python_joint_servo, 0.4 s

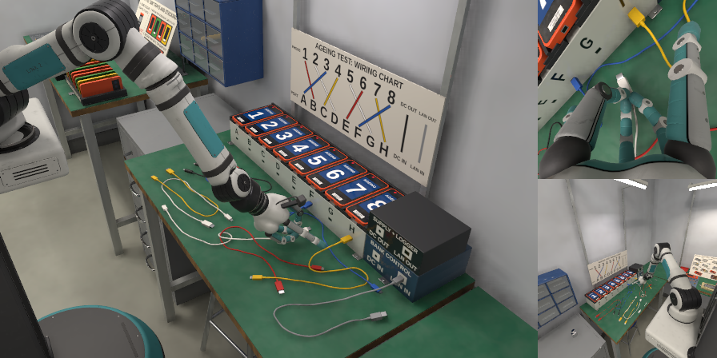R joints 43 55 96 105 23 46, 624 -387 47, 65 -8 -76, -75 10 -65, 1, tips 0 -7 143, 98 -32 141, 7 6 144, -7 6 144, -89 -29 145. Torso joints 737. Base. Camera 83 -1174 861, 42 71 -57, 86 -51 -1
arm.servo_j([0.743, 0.966, 1.671, 1.825, 0.405, 0.804])
arm.gripper.move(0.001)
arm.move_thumb(0.000, -0.007, 0.143)
arm.move_index(0.098, -0.032, 0.141)
arm.move_middle(0.007, 0.006, 0.144)
arm.move_ring(-0.007, 0.006, 0.144)
arm.move_little(-0.089, -0.029, 0.145)
torso.move(0.737)
base.move(0.000, 0.000, 0.000)

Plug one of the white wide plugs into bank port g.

arm.servo_j([0.739, 1.024, 1.536, 1.577, 0.475, 0.959])
arm.gripper.move(0.000)
arm.move_thumb(0.000, -0.006, 0.142)
arm.move_index(0.100, -0.033, 0.139)
arm.move_middle(0.004, 0.006, 0.143)
arm.move_ring(-0.004, 0.006, 0.143)
